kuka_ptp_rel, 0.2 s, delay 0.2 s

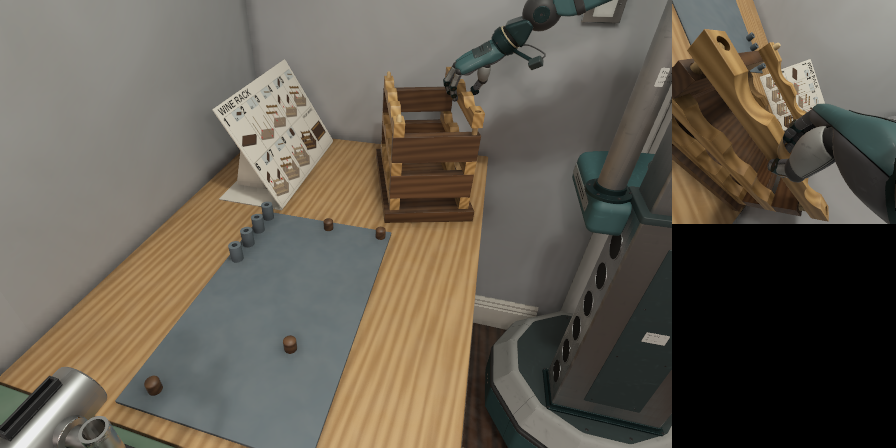R joints -83 0 118 18 -30, 125 497 1022, 32 14 -93, -29 96 5, 18, tips 15 29 124, 21 62 125, 4 63 125. Torso joints 527. Base. Camera -943 489 1403, 76 25 -60, 29 -96 -3

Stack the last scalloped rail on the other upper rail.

PTP_REL {A1 -0.06, A2 0.62, A3 0.48, A4 -0.89, A5 -0.78}
GRIP(3.8)
